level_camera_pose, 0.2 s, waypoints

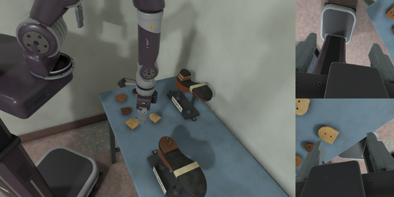R 31 573 512, -1 100 0, -8 0 -100, 75. L -304 358 825, 0 100 0, 93 0 -36, 94. Base. Camera 730, 6 69 72, 100 -9 0
R508643378499600500492500400075 L424590456500600500593500464094 B500500500

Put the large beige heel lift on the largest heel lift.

R498668392500600500569500428075 B500499501
